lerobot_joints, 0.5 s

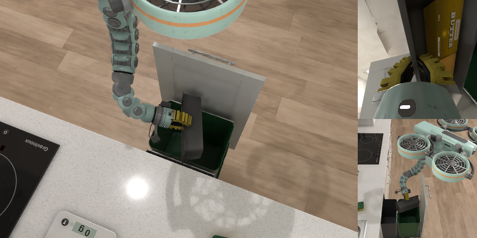R joints -56 0 -2 16 68 -28 -28, 153 305 691, -81 48 -34, 33 -11 -94, 2. Torso joints 568. Camera 325 708 1775, -13 -36 -92, -92 40 -3
{"j1.pos": -56.3, "j2.pos": -0.1, "j3.pos": -1.7, "j4.pos": 16.5, "j5.pos": 67.6, "j6.pos": -27.8, "j7.pos": -27.7, "grip.pos": 3, "t1.pos": 567.9}

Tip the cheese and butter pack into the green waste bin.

{"j1.pos": -45.0, "j2.pos": 1.5, "j3.pos": -4.3, "j4.pos": 8.8, "j5.pos": 78.7, "j6.pos": -28.1, "j7.pos": -52.5, "grip.pos": 0, "t1.pos": 568.2}
